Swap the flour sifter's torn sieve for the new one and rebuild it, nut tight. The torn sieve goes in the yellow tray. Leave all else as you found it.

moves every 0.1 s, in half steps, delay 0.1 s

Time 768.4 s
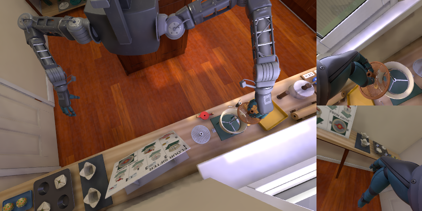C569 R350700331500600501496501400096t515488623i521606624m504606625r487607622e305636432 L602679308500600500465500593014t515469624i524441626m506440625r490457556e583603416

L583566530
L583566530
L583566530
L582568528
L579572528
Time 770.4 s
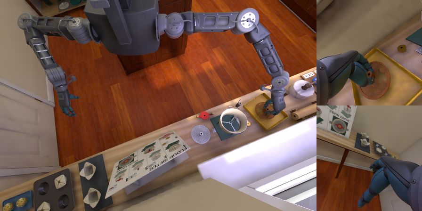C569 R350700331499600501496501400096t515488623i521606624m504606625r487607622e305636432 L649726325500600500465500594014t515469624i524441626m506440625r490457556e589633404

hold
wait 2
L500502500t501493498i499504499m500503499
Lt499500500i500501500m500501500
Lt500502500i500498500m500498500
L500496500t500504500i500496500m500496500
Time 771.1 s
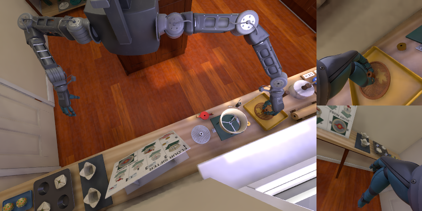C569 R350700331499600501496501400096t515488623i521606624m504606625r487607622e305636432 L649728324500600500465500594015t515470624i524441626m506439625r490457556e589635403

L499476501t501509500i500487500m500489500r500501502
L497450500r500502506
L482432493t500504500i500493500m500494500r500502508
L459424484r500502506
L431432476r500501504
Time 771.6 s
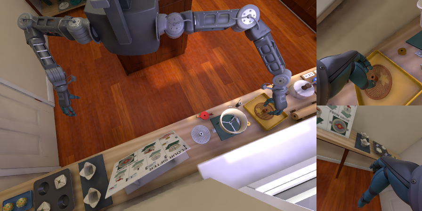C569 R350700331499600501496501400096t515488623i521606624m504606625r487607622e305636432 L648719324500600500464500593036t515479625i524428626m506429625r490459561e589630407

L411444470r500500503
L402452468r500500502
L404450466
L405450468500500503500
L405452468
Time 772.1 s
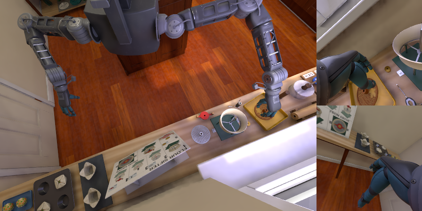C569 R350700331499600501496501400096t515488623i521606624m504606625r487607622e305636432 L626704317501600500465500594035t515478625i524428626m506429625r490460566e587616414

L404452469
L402452468
L405450468
L405454468
L401466466
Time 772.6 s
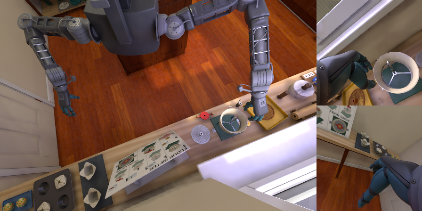C569 R350700331499600501496501400096t515488623i521606624m504606625r487607622e305636432 L601691308500600500465500594035t515478625i524428626m506429625r490460566e585608414

L397486465
L398514466
L402536468
L404550469
L407554469
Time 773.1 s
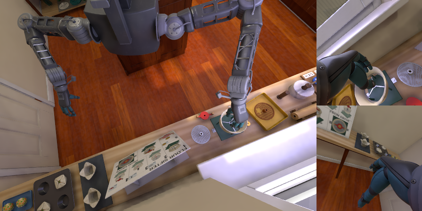C569 R350700331499600501496501400096t515488623i521606624m504606625r487607622e305636432 L576690299500600500464500593035t515478625i524428626m506429625r490460566e587615407

L412562472
L421572475
L429580477
L439582479
L453568484
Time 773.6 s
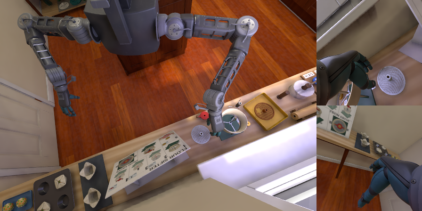C569 R350700331499600501496501400096t515488623i521606624m504606625r487607622e305636432 L554707292500600500464500593035t515478625i524428626m506429625r490460566e588641394

L467548490
L484526496
hold
L500502500
hold
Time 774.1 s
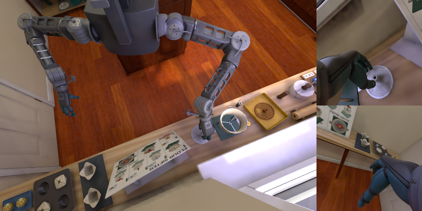C569 R350700331499600501496501400096t515488623i521606624m504606625r487607622e305636432 L547718289500600500464500593035t515478625i524428626m506429625r490460566e585653389

hold
hold
hold
L501520499t500494500i500507500m500505500
L501542499
L500552500i499507500m500505500
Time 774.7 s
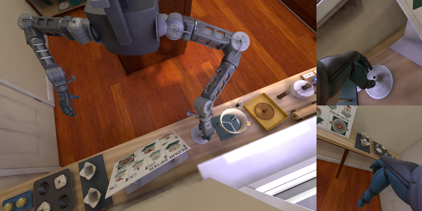C569 R350700331499600501496501400096t515488623i521606624m504606625r487607622e305636432 L547723289500600500464500593026t515474625i524433626m506432625r490460566e584655389

L499546501t500495500i499507499m500505500
L501528501t500495500i500507500m500505500
L500510500i500506500m500505500
Lt500501500i500500499m500505500
Li500499499m500505500
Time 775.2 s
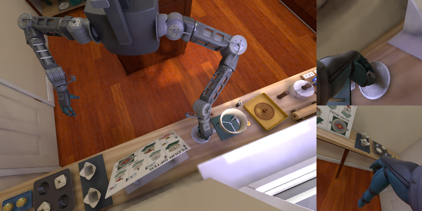C569 R350700331499600501496501400096t515488623i521606624m504606625r487607622e305636432 L547729289500600500464500593016t515471625i524440626m506438625r490460566e583658389

Lt500495499i499505499m500501499
Lt501488497i499508499m500502498r500500499
Lt501489498i499507499r500500497
Lt501489497
Lt501489497i499507498m500503499r500500497
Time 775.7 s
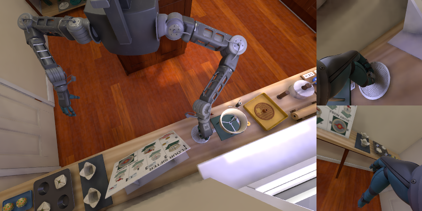C569 R350700331499600501496501400096t515488623i521606624m504606625r487607622e305636432 L547729289500600500464500593015t515470625i524441626m506440625r490460564e583658389

Lt501488497m500504499r500500497
hold
Lt501488497i498508497m499505498r500500497
Lr500499497
L500498500t501487496
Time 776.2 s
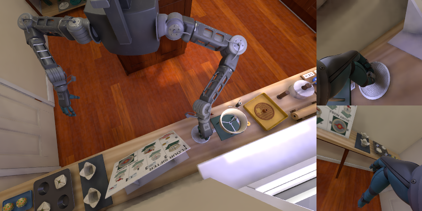C569 R350700331499600501496501400096t515488623i521606624m504606625r487607622e305636432 L547729289500600500464500593014t515470625i524442626m506440625r490460560e583658389

L500480500r500499498
L500454500r500499498
L501424499
L501406499
L501396499r500499499
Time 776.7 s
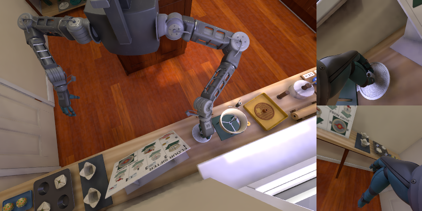C569 R350700331499600501496501400096t515488623i521606624m504606625r487607622e305636432 L547718289500600500464500593013t515469624i524442626m506440625r490458556e585654389

L507396501t502485496i499508497m500506498
L533406510
L559422517
L578434524i498508497m500506497
L586442527
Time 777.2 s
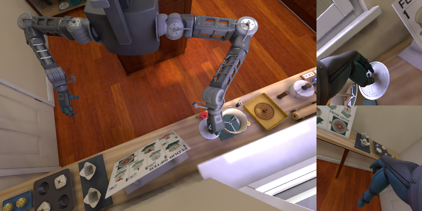C569 R350700331500600501496501400096t515488623i521606624m504606625r487607622e305636432 L555694292500600500464500593013t515469624i524442625m506439625r490457556e588638394

L591452528e496402558
L593462528
L596478531
L593492531
L574498523
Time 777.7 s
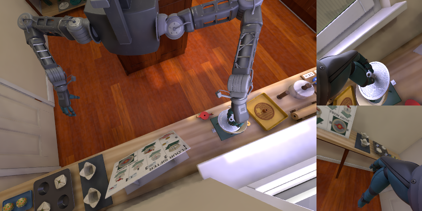C569 R350700331500600501496501400096t515488623i521606624m504606625r487607622e305635432 L579684300500600500465500593013t515469624i524442625m506440625r490457556e587614408

L551498514
L525500508
L508500503
hold
hold
hold
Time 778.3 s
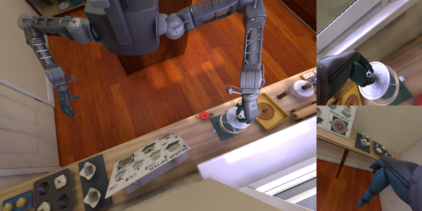C569 R350700331499600501496501400096t515488623i521606624m504606625r487607622e305635432 L588684303500600500465500593013t515469624i524442625m506440625r490457556e585609412

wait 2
L499512499501500499500
L496526499503500497500
L496546499t503485496i498509497
L497562500
L500580500
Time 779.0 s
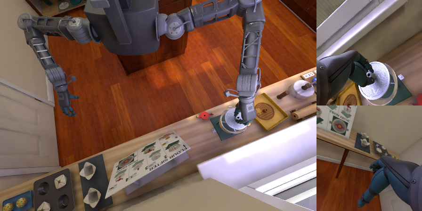C569 R350700331499600501496501400096t515488623i521606624m504606625r487607622e305635432 L587691302501600501464499593013t515469625i524442625m506440625r490457556e586612410

L500588500
L499580501
L499560501
L500532500
hold
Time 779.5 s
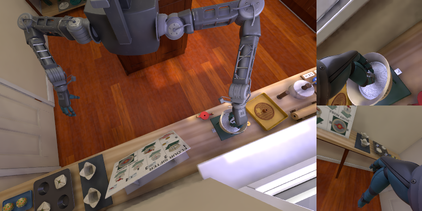C569 R350700331499600501496501400096t515488623i521606624m504606625r487607622e305635432 L587710302501600501464499593013t515469625i524442626m506440625r490457556e588620405

hold
L501502501499500501500t502489497i498507498m500504499
L501502501497500503500t501496499i499502499m500501499
Lt500501500i500499500m500499500
L501496501t500503500i500497500m500497500
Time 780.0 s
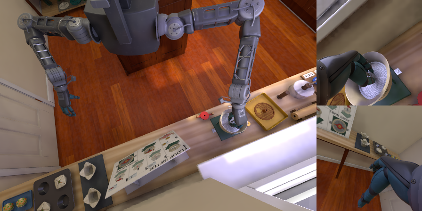C569 R350700331499600501496501400096t515488623i521606624m504606625r487607622e305635432 L587710302500600500465500594014t516470625i524442626m506439625r490457556e588620405

L500478500t500505500i500495500m500495500
L500454500t500509499i500487499m500489500r500502504
L500426500t500505499m500493500r500501505
L501408501t500502500i500493500r500500507
L508406511500506500500i500499500r500501506
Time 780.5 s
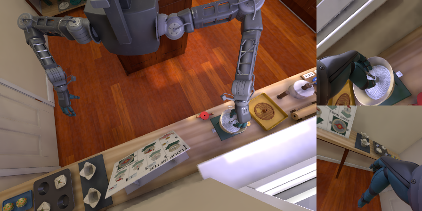C569 R350700331499600501496501400096t515488623i521606624m504606625r487607622e305635432 L588696303500600500464500593034t515477624i524428625m506429625r490458561e586613409

L518418524500512500500r500501505
L533446547500518500500i500501500
L545482565501522501500
L550520572501524501500
L550546572500528500500
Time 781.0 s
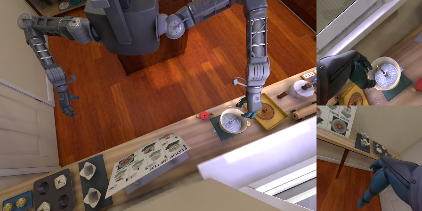C569 R350700331500600501496501400096t515488623i521606624m504606625r487607622e305635432 L595685313500600500478500598033t516477625i524429625m506429625r490459565e582603419

L548560571500530500500
L548562571500528500500
L542566562500526500500
L534568551500522500500
L518560530500518500500
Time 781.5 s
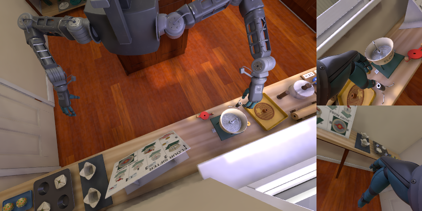C569 R350700331500600501496501400096t515488623i521606624m504606625r487607622e305635432 L607701331499600500502500600033t516477625i524430625m506429625r490459565e583613431

L508546511501510499500
L501528501501506499500
hold
hold
hold
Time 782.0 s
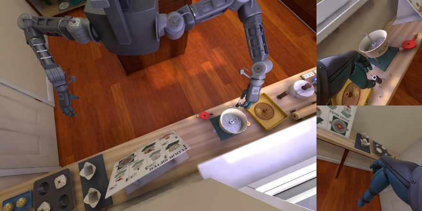C569 R350700331499600501496501400096t515488623i521606624m504606625r487607622e305635432 L608710333500600500509500600032t516477625i524430625m506429625r490459565e584620431

hold
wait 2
L500522503t499494500i500505500m500505500
L500544503
L499554501i500505500
L497548500t500495500i500505500m500505500
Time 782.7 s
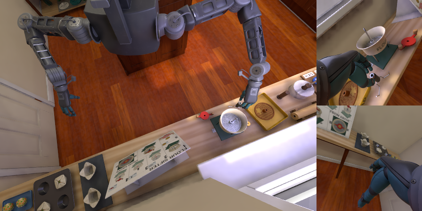C569 R350700331499600501496501400096t515488623i521606624m504606625r487607622e305635432 L608715334500600500509500600023t515472625i524434625m506434625r490459565e585621430

L499530499t500495500i500505500m500505500
Li500505500m500505500
Lt500500499i500501500m500505500
Lt501494498i499502499m500502499
Lt501488496i499504498m500503498r500500498
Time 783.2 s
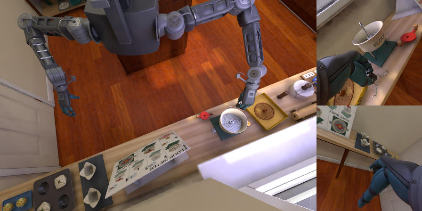C569 R350700331499600501496501400096t515488623i521606624m504606625r487607622e305635432 L608720334500600500509500600017t515470625i524438626m507439626r490459565e586624427

Lt501487497r500500497
Lt501489497
Li499505499r500500497
L500496500m499504498r500500497
L500476500
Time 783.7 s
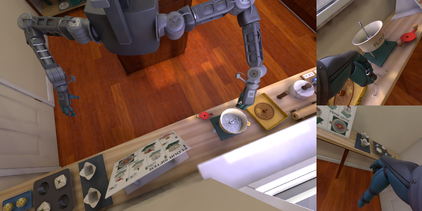C569 R350700331499600501496501400096t515488623i521606624m504606625r487607622e305635432 L608720334500600500509500600015t515467624i524437625m507438625r490459562e586624427

L500450500t501491498i499506498r500499497
L501418501
L500396500
L500386497500496500500r500499498
L494388489500492500500
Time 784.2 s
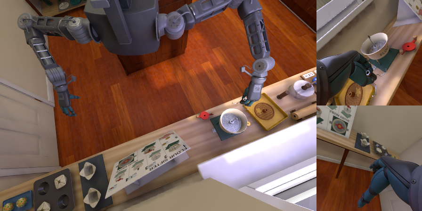C569 R350700331499600501496501400096t515488623i521606624m504606625r487607622e305635432 L608702334500600500508500600015t515468624i524438625m506438625r490458558e583618433

L479400467500484500500t500489497m500504499r500499498
L463416443500474500500
L452430424500468500500
L448442417499464501500t501488496i499507498m500506498
L441466412499464501500t502487496i499508498
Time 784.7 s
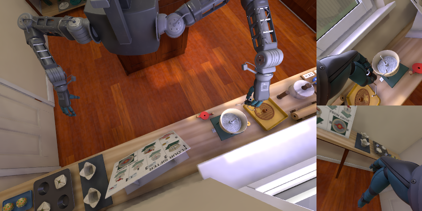C569 R350700331499600501496501400096t515488623i521606624m504606625r487607622e305635432 L600679321501600500488500599014t514467624i524438625m506438625r490457556e580605431

L439488411499468501500
L449500427499476501500e507492431
L467498451499484501500
L484498476
L496500490t501492497i499506498m500504498
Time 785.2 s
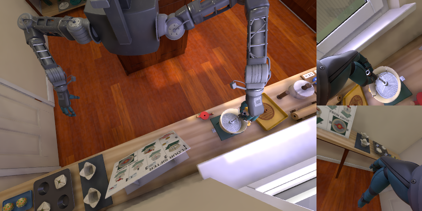C569 R350700331499600501496501400096t515488623i521606624m504606625r487607622e305636432 L588676303500600500467500594014t515467624i524438625m506438625r490457556e581600413

hold
L500500500
Lt501490498i499505499m500503499
hold
hold
hold
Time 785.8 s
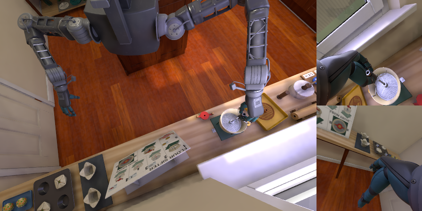C569 R350700331499600501496501400096t515488623i521606624m504606625r487607622e305636432 L588676303500600500467500594014t514468624i524438626m506438625r490457556e582600412

hold
L499516501499498501500
L497532500
L497540500499498501500
L499534501
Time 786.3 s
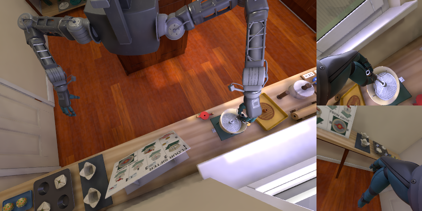C569 R350700331499600501496501400096t515488623i521606624m504606625r487607622e305636432 L588680303499600499466500594014t514467624i524438626m506438625r490457556e582601412

L499536501499500501500
L500544500
L500558500
L500568500
L500562500
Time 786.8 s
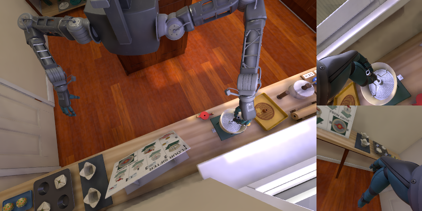C569 R350700331499600501496501400096t515488623i521606624m504606625r487607622e305636432 L588692303498600498466501594014t514467624i524438626m506438625r490457556e584605409

L500546500
L500524500
hold
hold
hold
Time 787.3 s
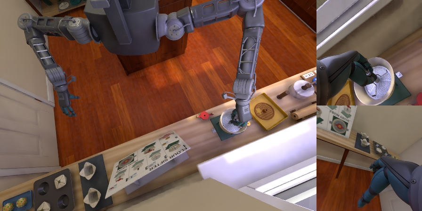C569 R350700331499600501496501400096t515488623i521606624m504606625r487607622e305636432 L588700303498600498465501594014t514467624i524438626m506438625r490457556e586610407

L499502501501500499500t501496499i499503499m500502499
L500504500503500497500t500501500i500501500m500501500
L500502500503500497500t500502500i500498500m500498500
L500496500t500504500i500496500m500495500
L497472500t500510500i500489500m500489500r500501502
L497446500t500521499i500479499m500479500r500501505
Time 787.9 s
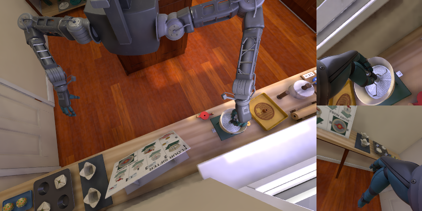C569 R350700331499600501496501400096t515488623i521606624m504606625r487607622e305636432 L588701303500600500465500594019t514470625i524436626m506436625r490457556e586611406

L487422507t500523499i500478499m500478500r500501505
L470418516500504500500t501517500r500501506
L442448527500506500500t501508500r500501505
L422492538501506501500i500498500r500501504
L412534542501508501500
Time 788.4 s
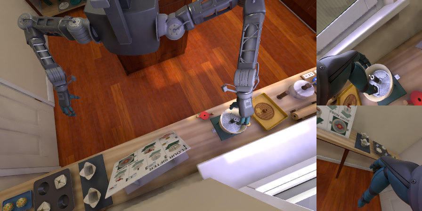C569 R350700331499600501496501400096t515488623i521606624m504606625r487607622e305636432 L579684307500600499468501595069t515495624i524411625m506411625r490459564e581599414

L415560542501510501500
L417574541500510500500r500500501
L421576540500508500500
L441588528500508500500
L467596516501508501500
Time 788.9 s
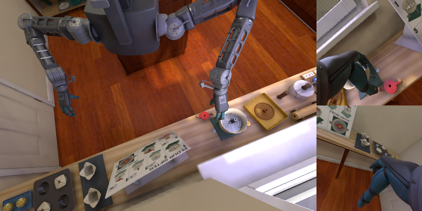C569 R350700331499600501496501400096t515488623i521606624m504606625r487607622e305636432 L560699317500600500475500597069t515495624i524411625m506411625r490459566e583604413

L487584507
L497562503500502500500
L500534500
L500514500
hold
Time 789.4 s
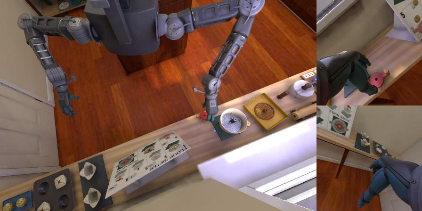C569 R350700331499600501496501400096t515488623i521606624m504606625r487607622e305636432 L555717319500600500478500598070t515495624i524411625m506411625r490459566e587617407

hold
hold
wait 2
L501522501500504500500t500494500i500507500m500505500
L500546503500506500500
L499558504500506500500t500494500i500506500m500505500
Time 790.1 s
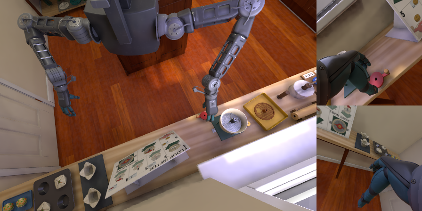C569 R350700331499600501496501400096t515488623i521606624m504606625r487607622e305636432 L555719319500600500479500598067t515494624i524412625m506412625r490459566e588618407

L499552501500504500500t500495500i500506500m500505500
L501534501t500496500i500505500m500505500
Lt500496500i500505500m500505500
Lt500501500i500500501m500505500
Li500499500m500505500
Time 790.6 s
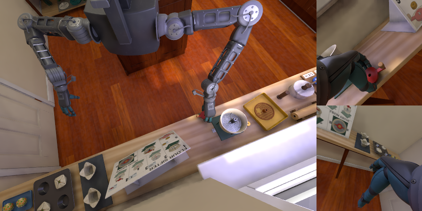C569 R350700331499600501496501400096t515488623i521606624m504606625r487607622e305636432 L555729319500600500482500598051t515487624i524421625m506420625r490459566e589625404

Lt500493500i499503500m500502500r500500499
Lt500483498i499508499m500504499r500500497
Lt501476497i499510499m500507498
Lt501479497m500509498r500500497
Lt502479496i499512498m500511497r500500497
